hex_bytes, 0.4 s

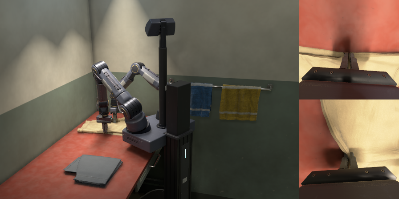R -302 931 2235, -3 99 -15, -16 -15 -98, 6. L -352 921 2027, 0 100 0, -98 0 21, 7. Base. Camera 1768, -1 32 95, 100 2 0

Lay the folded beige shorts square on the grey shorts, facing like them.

7FD8018067F97FD7FFFFF800800800800800800ED7800800800
